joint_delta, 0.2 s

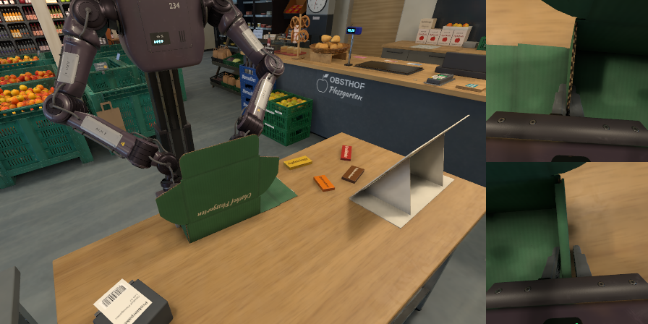R joints 20 33 -59 83 -28 -53 -94, 457 -160 807, 32 -4 -95, -2 -100 4, 20. L joints 38 28 -82 76 -32 -45 -76, 471 102 801, 33 -1 -94, -4 -100 0, 2. Torso joints 907. Base. Camera 1124 -273 1427, -75 40 -53, 50 86 -5

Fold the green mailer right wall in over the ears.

R501503480502535500494480 L499504488501524503492522
